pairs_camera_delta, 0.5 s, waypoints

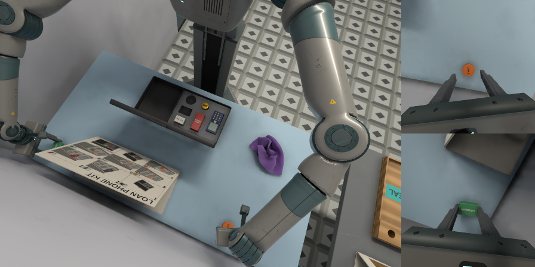R -644 64 888, -2 31 95, -17 94 -31, 55. L 110 368 756, -2 31 95, 100 7 0, 74. Base. Camera 903, 3 -31 -95

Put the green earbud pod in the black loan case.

R: position x=+73 y=-74 z=-136 rotation rx=+0.1 ry=-4.5 rz=-14.3 grip=-10 | L: position x=+0 y=+0 z=+0 | base forward=+0 left=+0 turn_left=+0.0
